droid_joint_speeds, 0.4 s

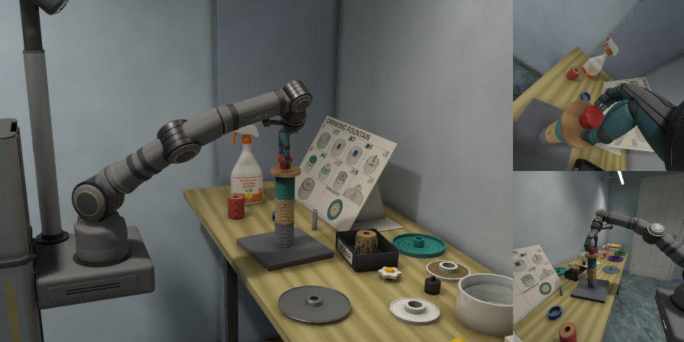R joints 37 51 65 43 -11 90 -69, 561 -6 276, 1 0 -100, 24 97 0, 47, tips 13 9 104, 18 69 105, 3 69 106. Torso joints 512. Base. Camera -48 -1522 722, 31 91 -28, 94 -33 0

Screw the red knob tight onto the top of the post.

[0.27, -0.22, 0.01, 0.45, 0.09, -0.40, 0.30, 0.77, 0.000, 0.035, 0.002, -0.002, -0.023, 0.002, 0.000, -0.023, 0.000, 0.000, 0.000, 0.000, 0.000]
